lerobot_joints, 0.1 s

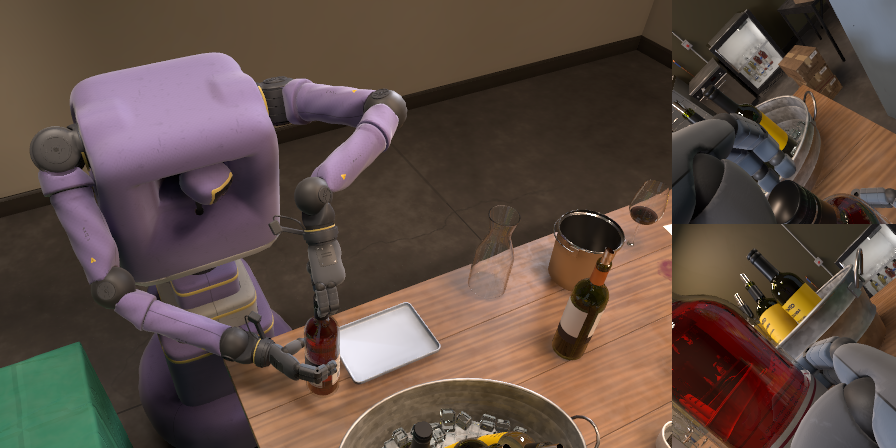R joints 50 1 -71 55 60 15 71, 589 136 866, 11 99 -1, 99 -11 1, 63, tips 17 2 105, 26 81 106, 7 81 106. L joints 116 32 -105 97 73 -64 64, 592 132 1048, -1 1 -100, -99 13 1, 45, tips 17 -10 105, 26 -70 106, 7 -70 106. Torso joints 317. Camera 1294 -176 1948, -66 32 -68, 43 90 0
{"right_j1.pos": 49.8, "right_j2.pos": 0.9, "right_j3.pos": -70.8, "right_j4.pos": 54.6, "right_j5.pos": 60.4, "right_j6.pos": 15.5, "right_j7.pos": 71.0, "right_grip.pos": 77, "right_thumb_x.pos": 17.0, "right_thumb_y.pos": 2.3, "right_thumb_z.pos": 105.4, "right_index_x.pos": 26.3, "right_index_y.pos": 81.3, "right_index_z.pos": 106.3, "right_middle_x.pos": 7.2, "right_middle_y.pos": 81.3, "right_middle_z.pos": 106.3, "left_j1.pos": 116.1, "left_j2.pos": 32.2, "left_j3.pos": -105.4, "left_j4.pos": 96.8, "left_j5.pos": 73.0, "left_j6.pos": -64.4, "left_j7.pos": 63.6, "left_grip.pos": 54, "left_thumb_x.pos": 16.6, "left_thumb_y.pos": -9.7, "left_thumb_z.pos": 105.1, "left_index_x.pos": 26.3, "left_index_y.pos": -70.2, "left_index_z.pos": 106.5, "left_middle_x.pos": 7.2, "left_middle_y.pos": -70.2, "left_middle_z.pos": 106.5, "t1.pos": 316.8}

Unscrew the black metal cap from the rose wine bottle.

{"right_j1.pos": 49.9, "right_j2.pos": 0.9, "right_j3.pos": -71.0, "right_j4.pos": 54.4, "right_j5.pos": 60.3, "right_j6.pos": 15.7, "right_j7.pos": 71.2, "right_grip.pos": 59, "right_thumb_x.pos": 19.0, "right_thumb_y.pos": 42.1, "right_thumb_z.pos": 98.7, "right_index_x.pos": 26.3, "right_index_y.pos": 52.7, "right_index_z.pos": 101.4, "right_middle_x.pos": 7.2, "right_middle_y.pos": 64.7, "right_middle_z.pos": 105.4, "left_j1.pos": 114.1, "left_j2.pos": 35.7, "left_j3.pos": -103.5, "left_j4.pos": 94.5, "left_j5.pos": 81.9, "left_j6.pos": -54.8, "left_j7.pos": 37.6, "left_grip.pos": 55, "left_thumb_x.pos": 16.1, "left_thumb_y.pos": -8.9, "left_thumb_z.pos": 105.3, "left_index_x.pos": 26.3, "left_index_y.pos": -70.9, "left_index_z.pos": 106.7, "left_middle_x.pos": 7.2, "left_middle_y.pos": -70.4, "left_middle_z.pos": 106.3, "t1.pos": 317.4}
